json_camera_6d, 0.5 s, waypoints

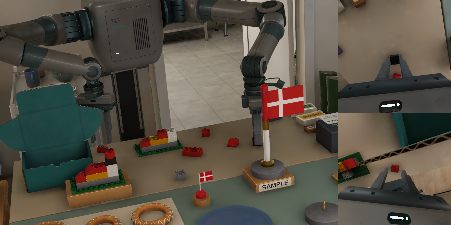R -240 93 1995, 10 93 36, -97 1 24, 50. L 302 90 1926, 11 93 36, -5 37 -93, 31. Base. Camera 832, -10 -93 -36
{"right": {"position": [-0.240, 0.093, 1.995], "rotation": [-0.219, 0.370, -0.903, -0.971, 0.008, 0.239], "gripper": 0.050}, "left": {"position": [0.302, 0.090, 1.926], "rotation": [0.993, -0.081, -0.083, -0.048, 0.366, -0.929], "gripper": 0.031}, "base": [0.000, 0.000, 0.000]}

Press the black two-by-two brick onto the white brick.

{"right": {"position": [-0.240, 0.094, 1.995], "rotation": [-0.229, 0.370, -0.901, -0.969, 0.006, 0.249], "gripper": 0.050}, "left": {"position": [0.298, 0.075, 1.920], "rotation": [0.993, -0.080, -0.085, -0.050, 0.367, -0.929], "gripper": 0.021}, "base": [0.000, 0.000, 0.000]}
